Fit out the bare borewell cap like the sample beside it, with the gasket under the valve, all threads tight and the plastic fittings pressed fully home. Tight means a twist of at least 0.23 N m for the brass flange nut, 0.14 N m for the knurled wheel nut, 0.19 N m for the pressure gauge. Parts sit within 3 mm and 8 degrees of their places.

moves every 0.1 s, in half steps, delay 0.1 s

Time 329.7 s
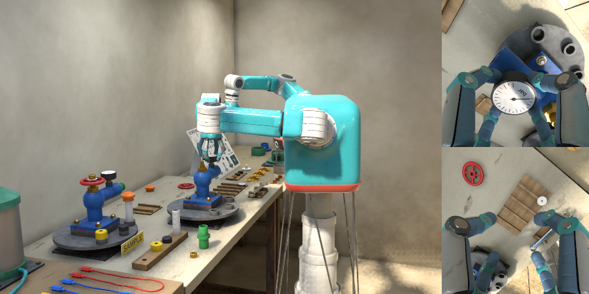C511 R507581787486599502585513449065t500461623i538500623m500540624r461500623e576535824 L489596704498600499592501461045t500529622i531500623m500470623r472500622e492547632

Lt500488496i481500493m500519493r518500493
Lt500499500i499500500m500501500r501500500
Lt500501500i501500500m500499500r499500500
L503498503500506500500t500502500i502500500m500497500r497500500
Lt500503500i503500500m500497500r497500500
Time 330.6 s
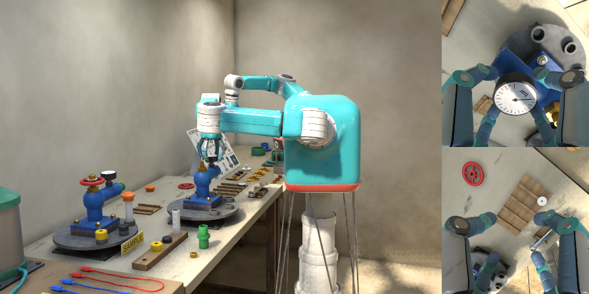C511 R507581787486599502585513449065t500461623i538500623m500540624r461500623e576535824 L489596704498600499591501458060t500537623i537500623m500463623r464500623e492547633

hold
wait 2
L502490500
L502474500
L502464500
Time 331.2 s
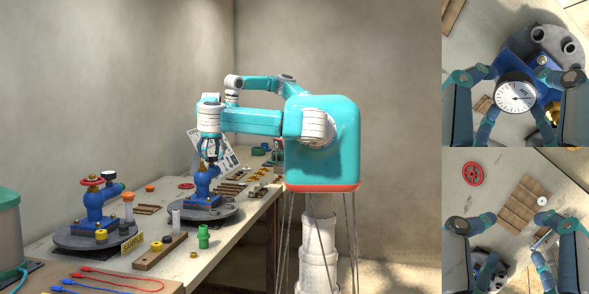C511 R507581787486599502585513449065t500461623i538500623m500540624r461500623e576535824 L489594704498600499591501458062t500538623i537500623m500462623r462500623e493546633

L501464498
L502472500
hold
L502496500
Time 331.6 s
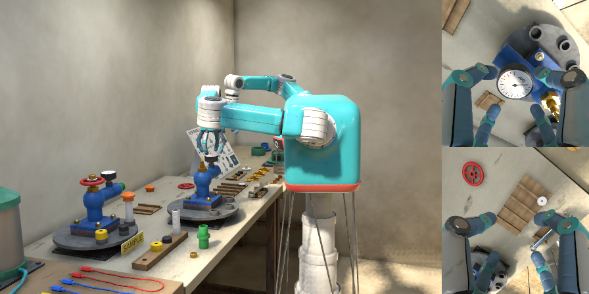C511 R507581787486599502585513449065t500461623i538500623m500540624r461500623e576535824 L489588704498600499591501458062t500538623i537500623m500462623r462500623e493543633

hold
hold
R484516502500502500500t500492500i509500500m500507500r492500500 L499480480500496500500
R462538505500504498500t500484500i517500500m500516500r483500500 L497466455500492502500
R440560509499506496500t500484500 L493466421501488504500
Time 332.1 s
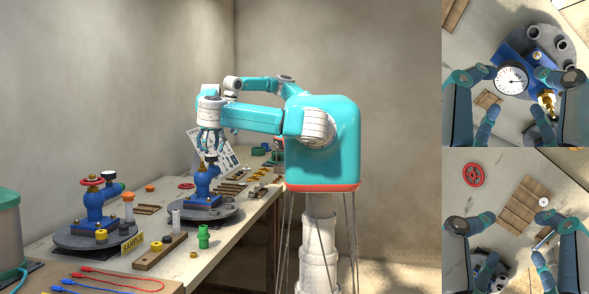C511 R504585788487599502584512447077t500454624i545500624m500545624r455500623e572537824 L489585700498600499592502460062t500538623i537500623m500462623r462500623e492541629

R426574510499508496500m500511499 L492476393501484504500
R420582512499508494500 L490486377501482504500
R419582512499510494500 L489492375501482504500
R419584514499512494500 L489496375501482504500
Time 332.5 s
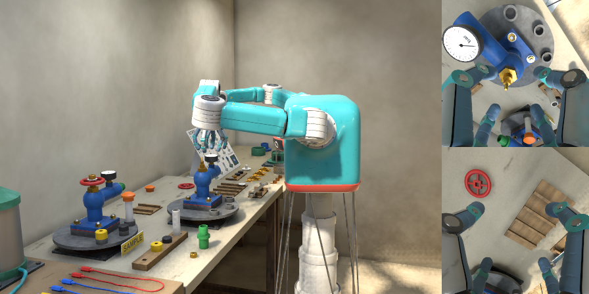C511 R489601790491600501582508443098t500444623i555500624m500555623r445500623e560545822 L487582678495600500595505470062t500538623i537500623m500462623r462500623e490540611

R419582514499512494500 L491498374501482504500
R419582512499512494500 L491496374501482504500
R419584512499510494500 L489496375501484504500
R423584513499510496500 L489496375503484503500
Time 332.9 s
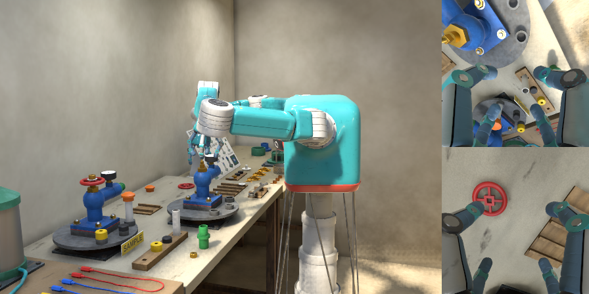C511 R471619793497600500577502436098t500444623i555500624m500556623r445500623e544557814 L484582651492600501598508484062t500538623i537500623m500462623r462500623e496541584

R431582511501508496500 L489498375503482503500
R449566509 L491498374501482504500
R467548506500502500500 L491496374501482504500
R484524504 L492496378503482503500
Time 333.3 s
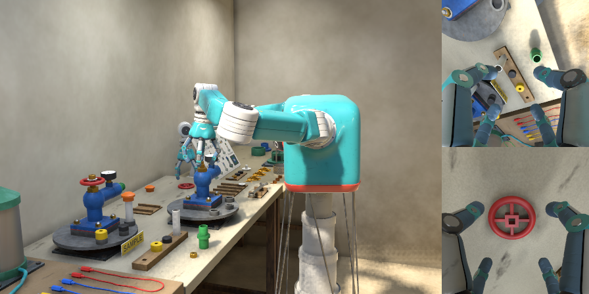C511 R458636795501600500574500433098t500444623i555500624m500556623r445500623e530568800 L482582624489599501599511497062t500538623i537500623m500462623r462500623e511541560

L492496385503484503500
L493496407500488502500
L496496435500492502500
L498498468
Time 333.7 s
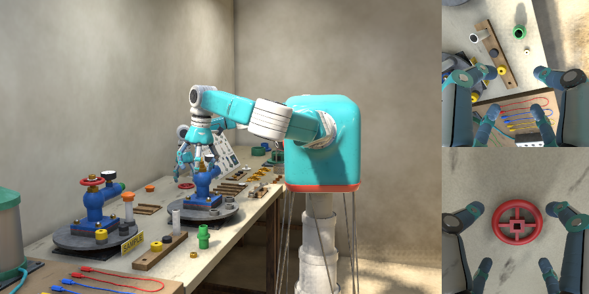C511 R457638795500600500574500432098t500444623i555500624m500556623r445500623e527570796 L480582602487599502599513507062t500538623i537500623m500462623r462500623e530538545

L499498488500498500500
hold
hold
hold
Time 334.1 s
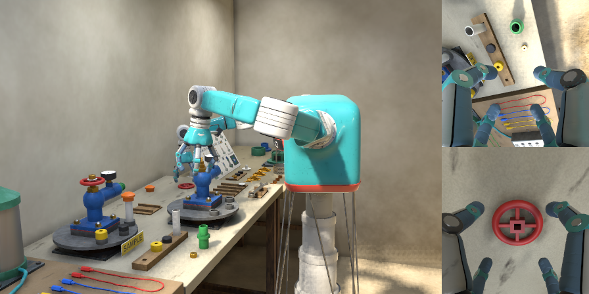C511 R456638795500600500574500432098t500444623i555500624m500556623r445500623e527570796 L480582599487599502599513509062t500538623i537500623m500462623r462500623e534537543

hold
R504522499
R506544500
R506544500
R504526499
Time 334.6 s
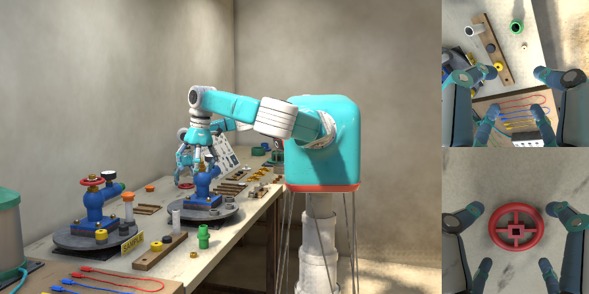C511 R457643795500600500574500432098t500444623i555500624m500556623r445500623e527572795 L480582599486599502599513509062t500538623i537500623m500462623r462500623e534537543

R502512500
hold
hold
Ri501500500
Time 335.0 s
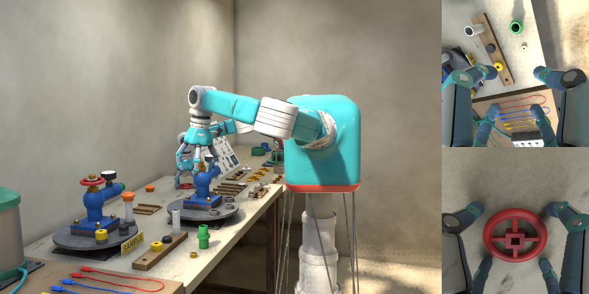C511 R457647795500600500574500432098t500444623i555500623m500556623r445500623e527574794 L480582599486599502599513509062t500538623i537500623m500462623r462500623e534537543

Rt500506500i496500500m500495500r504500500
Rt500513500i488500500m500488500r512500500
Rm500488500r512500500
Ri488500500m500488500r512500500
Rt500504500i488500500m500490500r510500500
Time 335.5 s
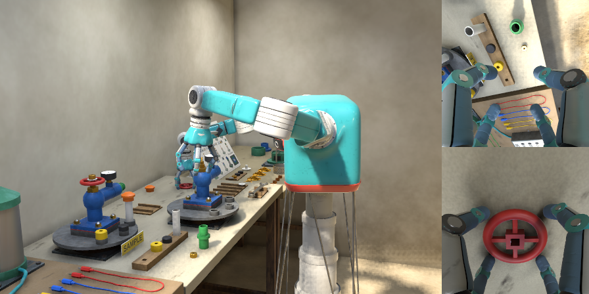C511 R457647795500600500573500432080t500454624i549500623m500547623r453500623e527574794 L480582599486599502599513509062t500538623i537500623m500462623r462500623e534537543

Rt500499500i490500500m500499500r501500500
Rm500491499r509500499
Rt500507499i484500497m500481496r519500496
Rt500513498i474500494m500473493r528500493
R501494498r526500493
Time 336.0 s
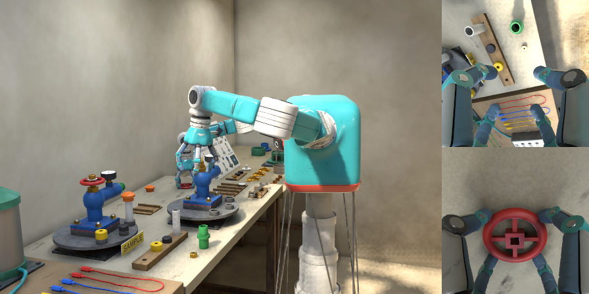C511 R457647795500600500574500432073t500455623i544500623m500541623r458500623e527574794 L480582599486599502599513509062t500538623i537500623m500462623r462500623e534537543

R501486498
R500474500
R500468502
R502476500
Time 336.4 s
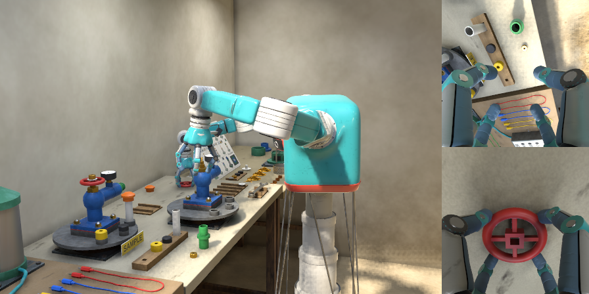C511 R457644795500600500574500432072t500456623i543500623m500541623r458500623e527573795 L480582599487599502599513509062t500538623i537500623m500462623r462500623e534537543

hold
hold
hold
R502466500500502500500
R502432500
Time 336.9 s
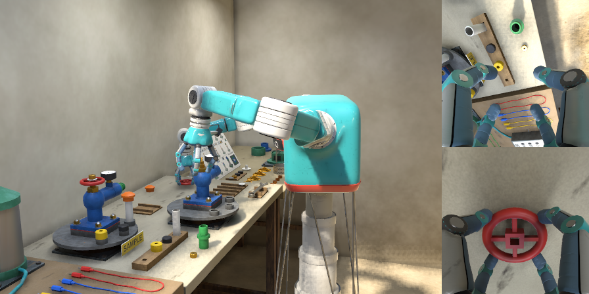C511 R457642795500600500574500432072t500456623i543500623m500541623r458500623e528572796 L480582599487599502599513509062t500538623i537500623m500462623r462500623e534537543

R502402491500504502500
R507388478500506500500
R513394445500508500500
R520412415500510500500
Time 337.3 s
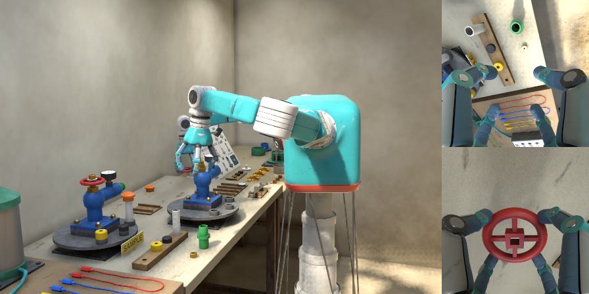C511 R458624793500600500571500430072t500456623i543500623m500541623r458500623e530562801 L480582599487599502599513509062t500538623i537500623m500462623r462500623e534537543

R525428393500512500500
R525438385500512498500
R526448380500512498500
R528452380500512500500
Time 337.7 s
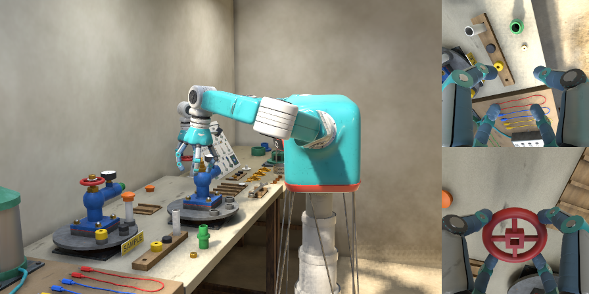C511 R462608772500600500566500424072t500456623i543500623m500541623r458500623e529555800 L480582599487599502599513509062t500538623i537500623m500462623r462500623e534537543

R529454379500514500500
R528452380500514500500e468472454
R528452380500514498500
R527452378498514499500
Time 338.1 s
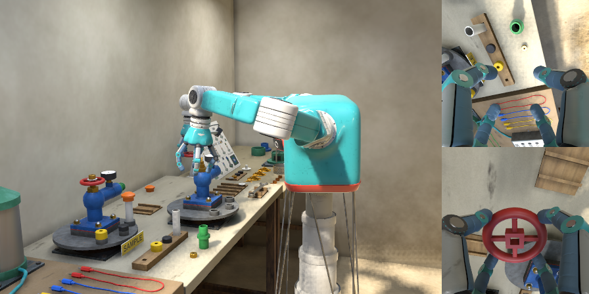C511 R469597743499600501557501418072t500456623i543500623m500541623r458500623e521548789 L480582599487599502599513509062t500538623i537500623m500462623r462500623e534537543

R528454380498512500500
R528454380500512500500
R528452380500512500500
R528452380500512500500
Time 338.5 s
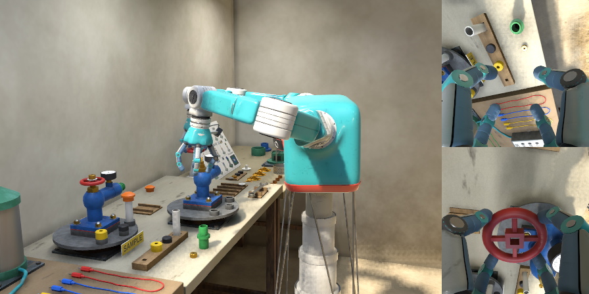C511 R473589720500600500550500413072t500456623i543500623m500541623r458500623e516544778 L480582599487599502599513509062t500538623i537500623m500462623r462500623e534537543

R528456380500510500500
R527462384498508500500
R523476403498506500500
R517496428500504500500
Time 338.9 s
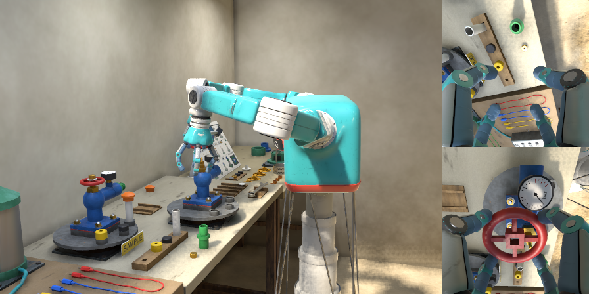C511 R479580694500600500543500410072t500456623i543500623m500541623r458500623e511538757 L480582599486599502599513509062t500538623i537500623m500462623r462500623e534537543

R509524463500504500500
R503540489
R502530500
hold
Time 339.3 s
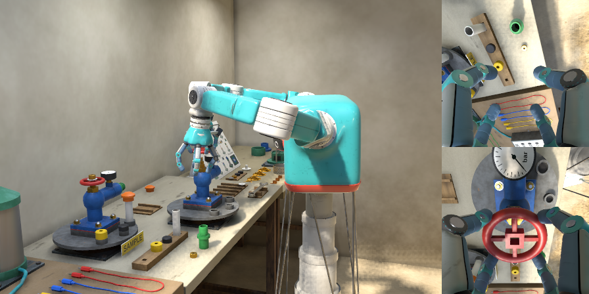C511 R481584684500600500540500409072t500456623i543500623m500541623r458500623e511540749 L480582599486599502599513509062t500538623i537500623m500462623r462500623e534537543

R502498500
hold
hold
hold
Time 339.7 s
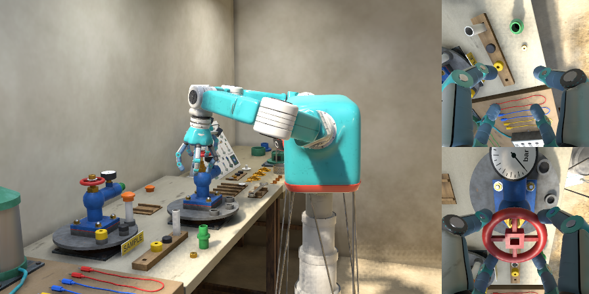C511 R481586684500600500540500409072t500456623i543500623m500541623r458500623e511541749 L480582599486599502599513509062t500538623i537500623m500462623r462500623e534537543

hold
R500496502
hold
hold
hold
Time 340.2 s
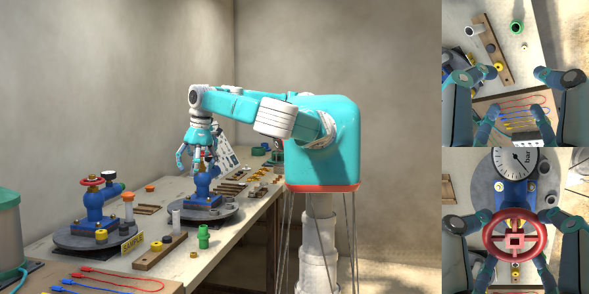C511 R481586684500600500541500409072t500456623i543500623m500541623r458500623e511541750 L480582599487599502599513509062t500538623i537500623m500462623r462500623e534537543

R502506500
R504516499500502502500
R504522499
R502520500
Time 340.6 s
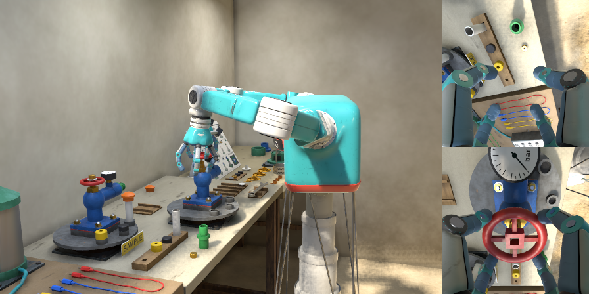C511 R481588684499600500540501408072t500456623i543500623m500541623r458500623e510542750 L480582599487599502599513509062t500538623i537500623m500462623r462500623e534537543

R502510500
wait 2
Ri475499494m501476494r525499494
R501498498i475499494m501476494r525499494
Ri475499494m501476494r526499494
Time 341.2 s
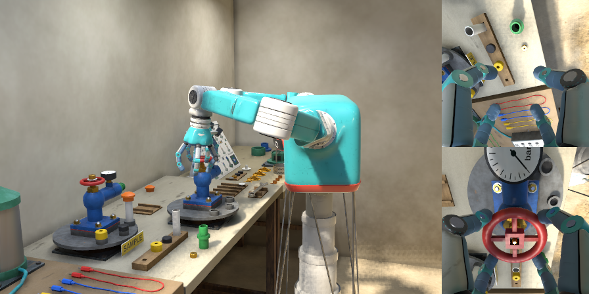C511 R481591684499600500540501408072t500456623i543500623m500541623r458500623e510543750 L480582599486599502599513509062t500538623i537500623m500462623r462500623e534537543

R502500500i475499494m501476494r526499493
R500502502i475499494m501476494r526499493
R500502502i475499494m501476494r525499494
R502500500i475499494m501476494r525499494
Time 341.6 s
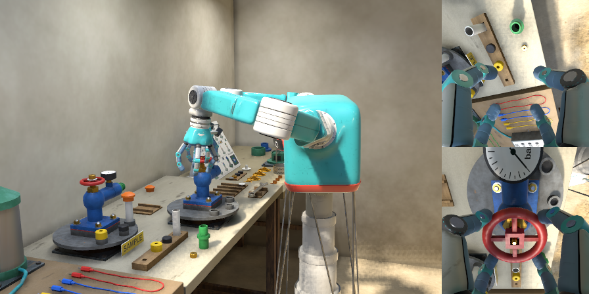C511 R481591684499600500540501408072t500456623i543500623m500541623r458500623e510544750 L480582599487599502599513509062t500538623i537500623m500462623r462500623e534537543

Ri475499494m501476494r525499494
Ri475499494m501476494r525499494
Ri475499494m501476494r525499494
Ri475499494m501476494r525499494
R502496500i475499494m502476494r525499494
R502492500i475499494m502476494r525499494
Ri475499494m502476494r525499494
Ri475498494m502476494r525498494
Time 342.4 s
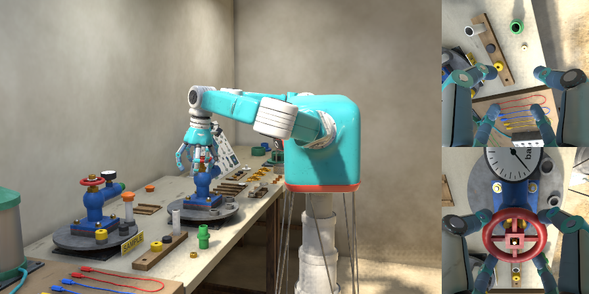C511 R481591684499600500540501408072t500456623i543500623m500541623r458500623e510543750 L480582599487599502599513509062t500538623i537500623m500462623r462500623e534537543

Ri475498494m502476494r525498494
Ri475498494m502476494r525498494
Ri475498494m502476494r525498494
R502496500498500499500i475498494m502476494r525498494
Ri475498494m502476494r525498494
R500498502500502500500i475498494m502476494r525498494
R502500500i475498494m502476494r525498494
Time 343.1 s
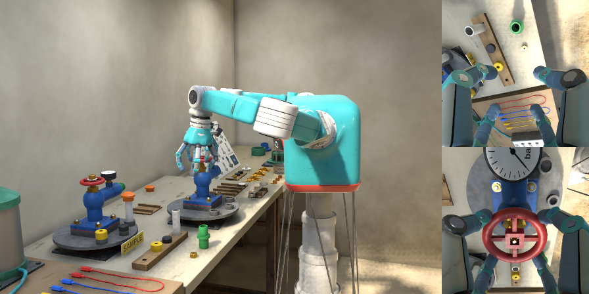C511 R481591684499600499540499408072t500456623i543500623m500541623r458500623e510543750 L480582599486599502599513509062t500538623i537500623m500462623r462500623e534537543

R502502500i475498494m502476494r525498494
R502502500i475498494m502476494r525498494
R502500501i475498494m502476494r525498494
R502498501500498500500i475498494m502476494r525498494
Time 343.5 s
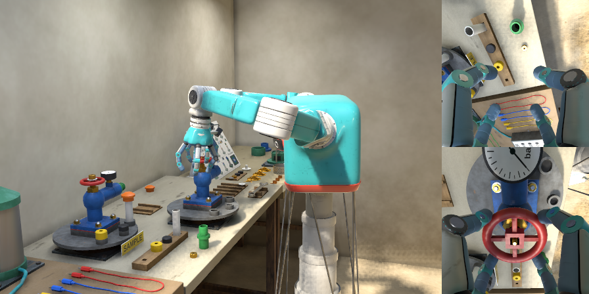C511 R481591684499600500539500408072t500456623i543500623m500541623r458500623e510544750 L480582599487599502599513509062t500538623i537500623m500462623r462500623e534537543

R502496501500494500500i475498494m502476494r526498494
R500496502500492500500i475498494m502476494r526498494
R500496500500494500500i475498494m502476494r526498493
Ri475498494m502476494r526498493
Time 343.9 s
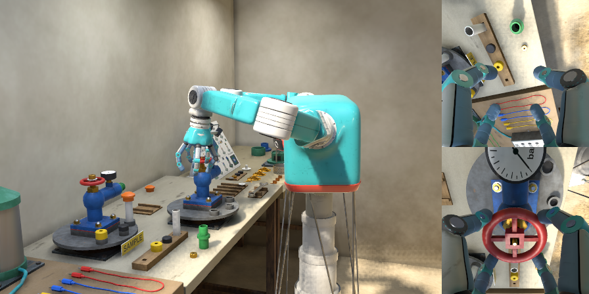C511 R481592684499600499542500409072t500456623i543500623m500541623r458500623e510544750 L480582599487599502599513509062t500538623i537500623m500462623r462500623e534537543

R502498500500504500500i475498494m502476494r525498493
R502498500500510500500i475498494m502476494r525498493
R504496499500512500500i475498494m502476494r525498494
R504496499500512500500i475498494m502476494r525498494
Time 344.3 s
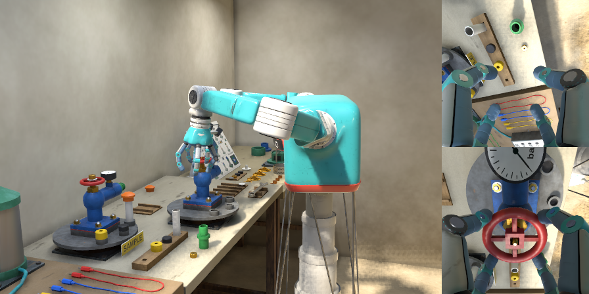C511 R481592684500600500540500408072t500456623i543500623m500541623r458500623e510544750 L480582599487599502599513509062t500538623i537500623m500462623r462500623e534537543

Ri475498494m502476494r525498494
Ri475498494m502476494r526498493
R502498501500494500500i475498494m502476494r526498493
R502498501500490500500i475498494m502476494r525498494
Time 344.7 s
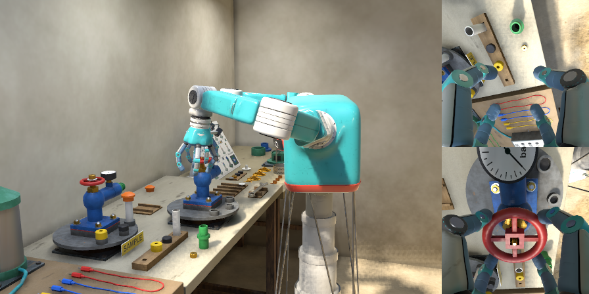C511 R481592684500600500535500406072t500456623i543500623m500541623r458500623e510544750 L480582599487599502599513509062t500538623i537500623m500462623r462500623e534537543

Ri475498494m502476494r525498494
Ri475498494m502476494r525498494
Ri475498494m502476494r526498493
Ri475498494m502476494r526498493
R502498500i475498494m502476494r526498494
R502506500i475498494m502476494r525498494
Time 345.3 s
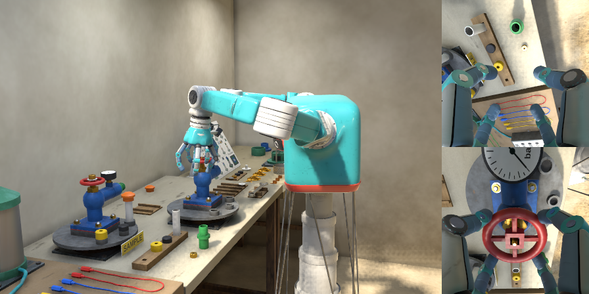C511 R481592684500600499539500408072t500456623i543500623m500541623r458500623e510544750 L480582599487599502599513509062t500538623i537500623m500462623r462500623e534537543

R502512500i475498494m502476494r525498494
R502508500i475498494m502476494r526498493
Ri475498494m502476494r526498493
Ri475498494m502476494r525498493
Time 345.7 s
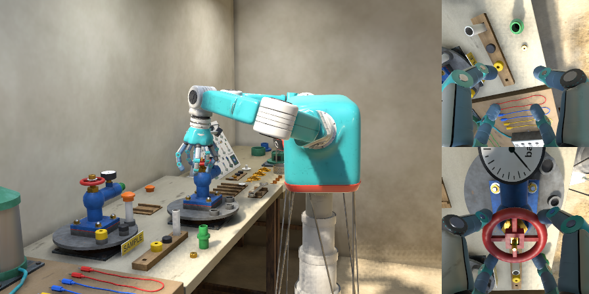C511 R481594684500600499539500408072t500456623i543500623m500541623r458500623e510545750 L480582599487599502599513509062t500538623i537500623m500462623r462500623e534537543

Ri475498494m502476494r525498494
Ri475498494m502476494r525498494
Ri475498494m502476494r525498493
Rt500509499i481498496m502481496r520498496
Rt500503499i493499499m501494499r507499499
Rt500499500i501500500m500501500r499500500
